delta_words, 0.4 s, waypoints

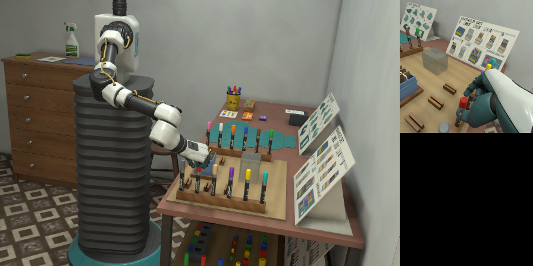R 37 572 1325, 13 87 48, 98 -17 4, 15, tips 15 26 125, 15 68 125, 7 43 74, -10 40 66, -21 39 59. Base. Camera 731, 2 32 95, 100 -7 0

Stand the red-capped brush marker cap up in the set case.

R right 2 up 2 ccw 1 close 10t500508500i501493500m499500500r500500500l500500499 B500500500
